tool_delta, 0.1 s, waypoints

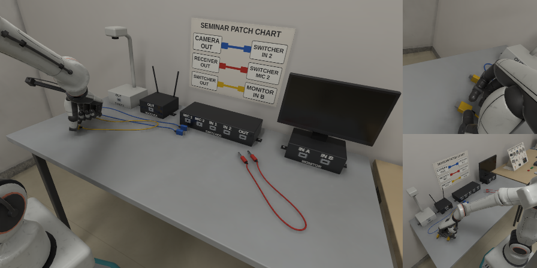R -455 456 771, -20 98 -3, -11 1 99, 8, tips 24 46 154, 25 89 157, 9 62 105, -14 57 94, -30 56 85. Base. Camera 467, 3 51 86, 100 -6 0

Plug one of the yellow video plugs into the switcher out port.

R499501502518501504499t500500500i500499500m500500500r501500500l500500500 B500500500
